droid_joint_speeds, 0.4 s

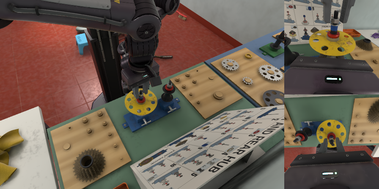R joints 78 20 -100 94 -77 -12 160, 426 -41 186, 0 0 -100, 6 -100 0, 27. L joints 6 13 -83 74 61 -6 29, 423 -39 99, 94 -25 -21, -26 -97 0, 24. Torso joints 899. Base. Camera 746 -216 653, -53 30 -80, 49 87 0

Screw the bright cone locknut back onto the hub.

[0.16, -0.03, -0.20, 0.04, 0.15, 0.13, -1.39, 0.75, 0.00, 0.00, 0.00, 0.00, 0.00, 0.00, 0.00, 1.00, 0.000, 0.000, 0.000, 0.000]
